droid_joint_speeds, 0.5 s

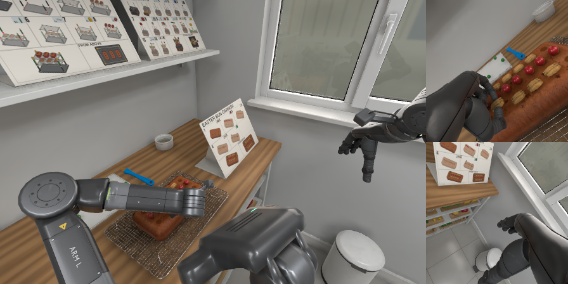R joints 139 52 -66 96 -86 115 -135, 422 -278 350, 0 0 -100, 100 0 0, 96, tips 15 -12 123, 21 106 124, 4 106 125, -13 107 122, -28 104 102. L joints 145 41 -121 131 76 -107 130, 446 265 103, 16 23 -96, -57 -77 -28, 6, tips 18 -32 106, 19 -61 108, 6 -45 62, -10 -43 56, -22 -42 51. Torso joints 169. Base. Camera -32 73 679, 85 5 -52, 5 -100 0

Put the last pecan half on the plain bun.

[0.00, 0.00, 0.00, 0.00, 0.00, 0.00, 0.00, 0.00, 0.000, 0.000, 0.000, 0.000, 0.000, 0.000, 0.000, 0.000, 0.000, 0.000, 0.000, 0.000, 0.000, 0.000, 0.000, -0.05, 0.10, 0.04, -0.05, 0.05, 0.11, -0.09, 1.00, 0.000, 0.000, 0.000, 0.000, 0.000, 0.000, 0.000, 0.000, 0.000, 0.000, 0.000, 0.000, 0.000, 0.000, 0.000, 0.000, 0.000, 0.000, 0.000]
